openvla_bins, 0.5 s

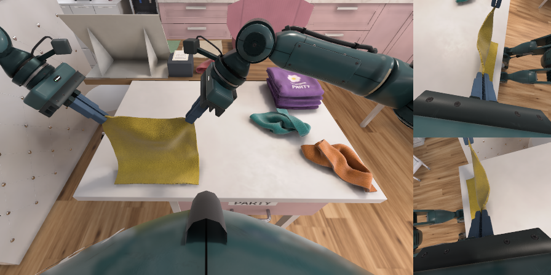R -37 -50 432, -57 55 61, -1 -75 67, 2. L -254 -50 433, 58 54 60, 0 74 -67, 3. Base. Head 0 49. Camera 1289, 0 -66 -75

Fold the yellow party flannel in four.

128 122 180 120 128 128 3 128 122 181 120 128 129 0 128 128 128 128 128
